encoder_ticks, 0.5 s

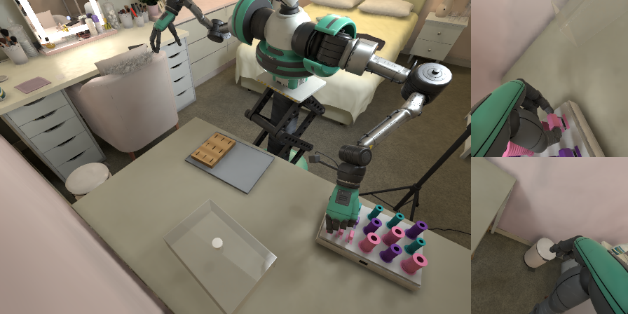R joints -4 63 48 129 74 -98 18, 382 -404 306, 0 0 -100, 100 0 0, 96, tips 15 -12 123, 21 106 124, 4 106 125, -13 107 122, -28 104 102. L joints 113 107 -123 109 46 -48 40, 403 568 77, -6 18 -98, -93 -37 -1, 14, tips 15 -26 124, 15 -65 126, 6 -45 63, -10 -42 56, -22 -42 51. Torso joints 236. Base. Camera 823 643 719, -42 -54 -73, -78 63 -2
2004,2767,2594,3516,2891,933,2250,96,15,-12,123,21,106,124,4,106,125,-13,107,122,-28,104,102,3334,3262,653,3291,2574,1499,2504,14,15,-26,124,15,-65,126,6,-45,63,-10,-42,56,-22,-42,51,236,0,0,2048

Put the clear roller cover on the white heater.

2004,2768,2593,3516,2891,934,2250,96,15,-12,123,21,106,124,4,106,125,-13,107,122,-28,104,102,3337,3158,712,3250,2678,1463,2466,19,15,-23,124,15,-69,125,6,-43,71,-10,-41,62,-22,-40,55,236,0,0,2048
